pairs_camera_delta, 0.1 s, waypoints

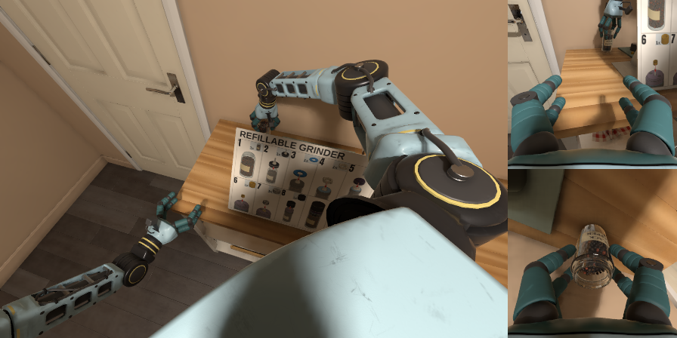R 43 -185 829, -3 39 92, -98 15 -10, 45, tips 19 -30 131, 19 31 131, -19 31 131, -19 -31 131. L -228 118 651, 44 -64 63, 89 38 -24, 84, tips 19 50 131, 19 -50 131, -19 -50 131, -19 50 131. Base. Head -35 57. Camera 1557, 0 -54 -84

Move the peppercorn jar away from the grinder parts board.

R: position x=+0 y=+0 z=+0 rotation rx=-0.2 ry=-0.1 rz=-0.1 grip=-18 thumb thumb_x=+0 thumb_y=+20 thumb_z=-7 index index_x=+0 index_y=-30 index_z=-11 middle middle_x=+0 middle_y=-30 middle_z=-11 ring ring_x=+0 ring_y=+30 ring_z=-11 | L: position x=-1 y=+0 z=-1 rotation rx=+0.3 ry=-0.1 rz=+0.2 grip=+1 thumb thumb_x=+0 thumb_y=+0 thumb_z=+0 index index_x=+0 index_y=+0 index_z=+0 middle middle_x=+0 middle_y=+0 middle_z=+0 ring ring_x=+0 ring_y=+0 ring_z=+0 | base forward=+0 left=+0 turn_left=+0.1 | head pan=+0.1 tilt=-0.1
